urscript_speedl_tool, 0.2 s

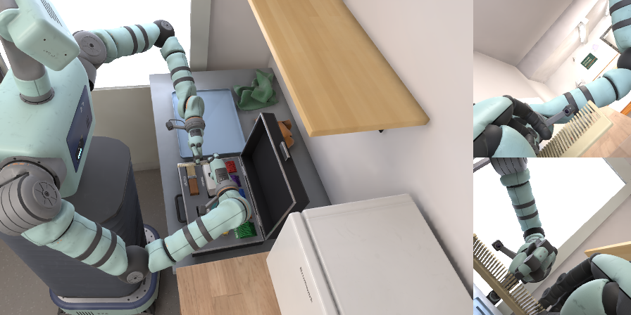R 26 856 623, -19 67 72, -20 -75 64, 0, tips 13 33 104, 18 44 105, 3 43 106. L -17 869 620, 17 71 -69, -17 71 69, 22, tips 12 -15 91, 14 -62 92, 5 -38 54. Base. Camera 1061, 9 79 60, 99 -12 0

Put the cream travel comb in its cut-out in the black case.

speedl(in_tool([0.000, 0.000, 0.000, 0.00, 0.00, 0.00]), a=5) # right
rq_move(255) # right
set_thumb([0.000, 0.000, 0.000]) # right
set_index([0.000, 0.000, 0.000]) # right
set_middle([0.000, 0.000, 0.000]) # right
speedl(in_tool([0.000, 0.000, 0.000, 0.00, 0.00, 0.00]), a=5) # left
rq_move(160) # left
set_thumb([-0.005, 0.010, 0.000]) # left
set_index([-0.002, -0.012, 0.000]) # left
set_middle([0.000, 0.001, 0.016]) # left
set_base([0.000, 0.000, 0.00])
